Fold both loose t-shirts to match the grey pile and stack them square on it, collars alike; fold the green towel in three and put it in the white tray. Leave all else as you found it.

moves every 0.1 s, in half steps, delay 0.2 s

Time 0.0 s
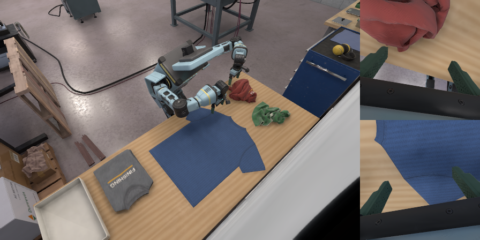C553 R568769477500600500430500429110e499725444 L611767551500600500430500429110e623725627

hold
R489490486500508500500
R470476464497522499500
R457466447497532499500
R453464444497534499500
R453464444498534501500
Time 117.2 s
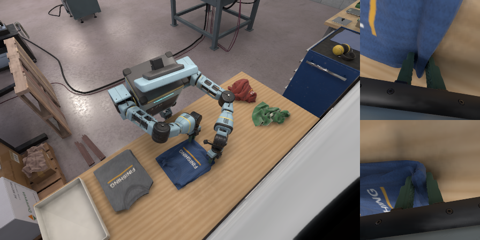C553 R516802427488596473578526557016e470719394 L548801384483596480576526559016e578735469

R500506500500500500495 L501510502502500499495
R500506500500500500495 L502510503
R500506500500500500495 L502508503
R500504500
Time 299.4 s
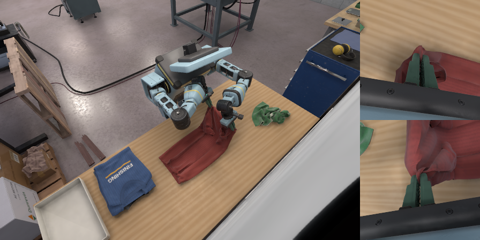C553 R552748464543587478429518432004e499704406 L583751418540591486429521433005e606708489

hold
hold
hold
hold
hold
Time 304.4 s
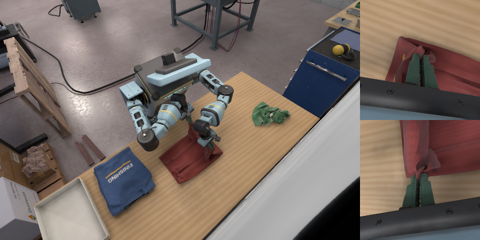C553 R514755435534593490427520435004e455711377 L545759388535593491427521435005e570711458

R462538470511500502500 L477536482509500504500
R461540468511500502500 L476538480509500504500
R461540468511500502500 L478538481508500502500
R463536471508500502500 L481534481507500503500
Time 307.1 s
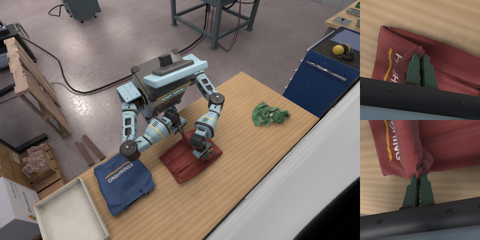C553 R501769424528596505426525437004e429725369 L537772381531595503427526437005e556719448

R523500521500498500500 L527498523500498500500 B501487496
R526500522 L528500522 B501486496
R526500522502498499500 L529500524502498499500 B502486495
R527500523502498499500 L530500526502498499500 B502485494
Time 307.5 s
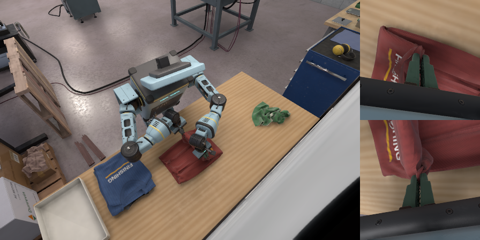C553 R501769424528596505426525437004e431725367 L537772381531595502427525437005e558720447

R529500524500498500500 L532500527500496500500e537494524 B501485494
R529500524500498500500 L532500527 B501484495
R530498526499496498500 L533498529 B501484495
R530500526 L535500530503498501500 B502483494
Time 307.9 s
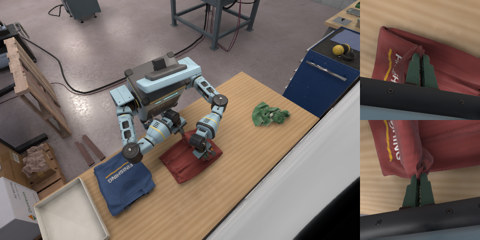C553 R501769424528596506426525438004e433725366 L537773381531595503427526437005e560720446

R530500526500498500500 L535502530 B502483494
R532500525 L534500528500498500500 B502483494
R532500527500498500500 L535500530500496500500 B501483494
R533500529502496499500 L536500531 B501483494
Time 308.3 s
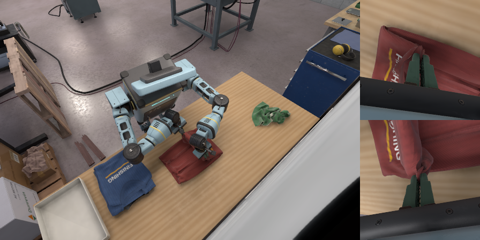C553 R501769424529596505426525437004e434725364 L537773381531595503427526437005e562720445

R532500527 L535500530500498500500 B501483494
R532500525500498500500 L536500527500498500500 B502483494
R530500526 L537500529502498499500e528492530 B502483494
R532498527500498500500 L535500530502498499500 B502483494
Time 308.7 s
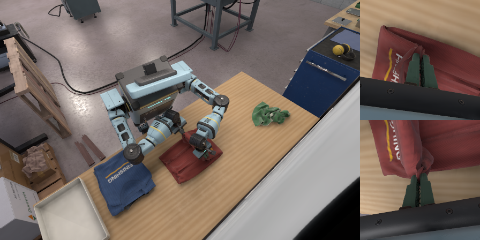C553 R501769424529596506426526437004e435725364 L537773381530595503427525437005e562720445

R530498526499496498500 L534498528500496500500 B501483494
R530500526 L533500529 B501484495
R529500524502498499500 L533500529 B501484495
R529500524502498499500 L533500526500498500500 B502485495
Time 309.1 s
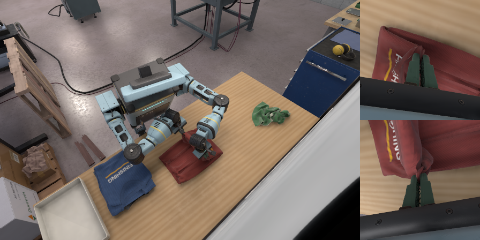C553 R501769424528596505426525437004e435725364 L537772381530595503427525437005e562720445

R528500522 L532500525 B502485495
R527500523500498500500 L529500524502498499500 B501486495
R526500522500498500500 L528500525502498499500 B501486495
R523500521500498500500 L527500523500498500500 B501487495
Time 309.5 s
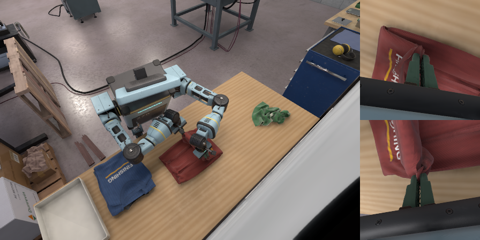C553 R501769424529596505427526437004e434725365 L538773381530595503427525437005e561720446

R523500518 L526500522500498500500 B501488496
R522498517500498500500 L523500518e514492526 B501489496
R520498516 L522500519500498500500 B501489496
R518500517 L521498518 B501490496
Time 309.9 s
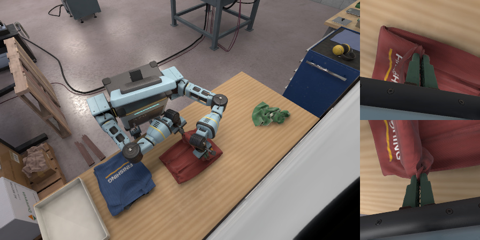C553 R501769424528596505426525437004e433724366 L537773381530595503427525437005e560720447

R516502514502498499500 L517502515 B501491497
R515500512 L517500513 B501492498
R514500510 L514500510500498500500 B501493498
R511500510 L513500509 B500494498
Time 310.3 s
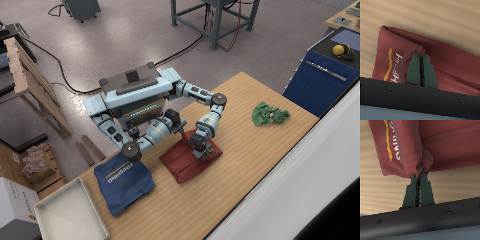C553 R501769424529596506426526437004e432724367 L537772381530595503427525437005e559719447

R509500506 L510500508 B500495498
R506500506 L507500507 B500497499
R505500504 L505500504 B500498499
R504500502 L504500502
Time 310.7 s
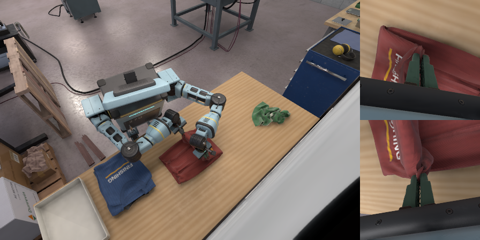C553 R501769424529596506426526438004e431724367 L537773381530595503427525437005e557719448

hold
hold
hold
R484508486503498493500 L486506490503498493500
R470516474506498487500 L473512477507498489500
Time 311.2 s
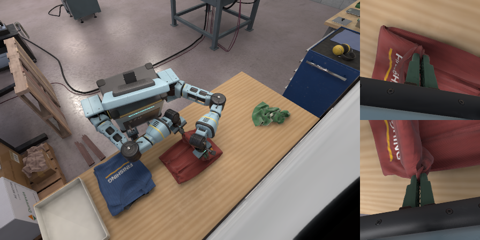C553 R501769424529596506426526438004e431724367 L537772381530595503427525437005e557719448

R460520466509498485500 L465516470509498485500e465494437
R461520468509496485500 L466516472509496485500e460480437
R465518470508496486500 L468514475509496485500e457476440
R466518472508498486500 L470514474509498487500e456478442
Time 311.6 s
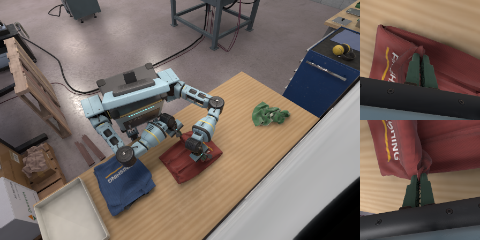C553 R496772420536593509429534438004e423728360 L533775377537593507429533437005e553719440

R462520470508498486500 L467516474510498486500e452482443
R461518468508496486500 L467512471509496485500e446484444
R464516469506496484500 L467510471508496486500e442490446
R463520471508496486500 L467516474509498487500e443498451
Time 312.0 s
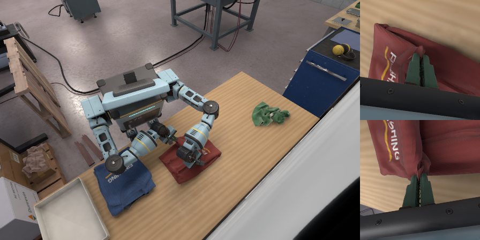C553 R488776414546588515435545438004e408735352 L526778372546588515435544438005e543715427

R464520473508496486500 L468518475510498486500e435498449
R465520470509496485500 L468516473509496485500e432506453
R465520470509496485500 L468516473510496486500e430518457
R465524470509498485500 L468522475513496487500
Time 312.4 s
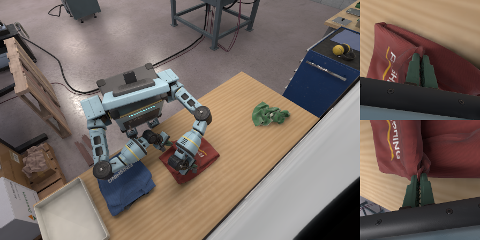C553 R480780407554581521442555439004e390740348 L519781366555581521442555440005e530714416

R466522472509496485500 L468518473510498486500
R466522472509496485500 L467520474510498486500
R466520472509496485500 L466518472510496486500
R467520474509496487500 L470516474510496486500
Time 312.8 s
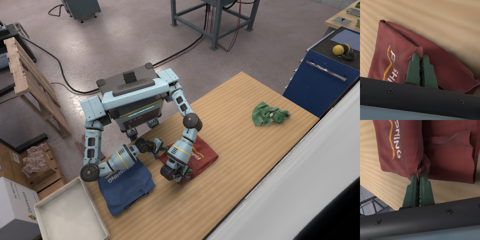C553 R472785401563573528451565442004e371745347 L512785360561573529450565443005e514719408

R479512482505498492500 L481510486
hold
hold
hold
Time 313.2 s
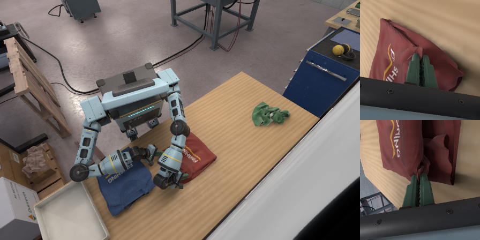C553 R465788396568565533458572444004e357746349 L505788356567566536457573446005e497727403

hold
hold
hold
L500500500
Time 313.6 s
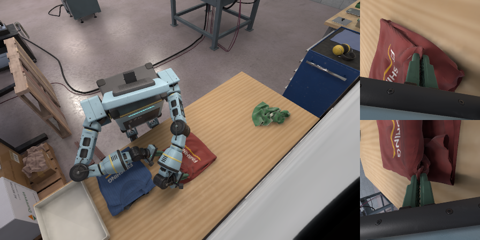C553 R466788396568565533458572444004e357746349 L506788356567566535457572446005e498726403

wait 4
R501500502 L501500502
R505500504 L505500504 B500498500
R509500506 L509500506 B501495500
R510500508 L510500508 B501492500
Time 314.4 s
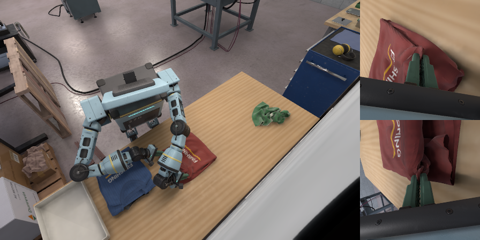C553 R466788396568565533458572444004e358746349 L506789356567566535457572446005e498726403

R513502509 L513500509 B502491500
R516500514 L517498513 B502489500
R520500516 L520498516 B502488500
R522500517 L522500517 B502486500
